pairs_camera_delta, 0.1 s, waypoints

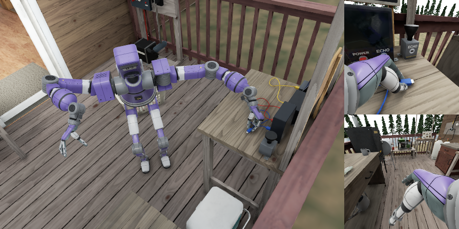R -525 191 1420, 38 89 23, -84 44 -31, 96, tips 15 -12 123, 21 106 124, 4 106 125, -13 107 122. L 477 85 1579, -32 89 33, -72 -45 53, 4, tips 15 -32 125, 15 -60 126, 7 -44 65, -10 -41 58. Base. Camera 1256, -10 -69 -72

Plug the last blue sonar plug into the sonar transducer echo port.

R: position x=+0 y=+0 z=-1 rotation rx=+0.4 ry=-0.6 rz=-0.3 thumb thumb_x=+0 thumb_y=+0 thumb_z=+0 index index_x=+0 index_y=+0 index_z=+0 ring ring_x=+0 ring_y=+0 ring_z=+0 | L: position x=-5 y=-26 z=-32 rotation rx=-0.4 ry=-2.8 rz=-3.0 grip=-4 thumb thumb_x=+1 thumb_y=-20 thumb_z=-6 index index_x=+3 index_y=+20 index_z=-8 middle middle_x=+0 middle_y=+0 middle_z=-1 ring ring_x=+0 ring_y=-1 ring_z=-2 | base forward=+0 left=+0 turn_left=+0.0
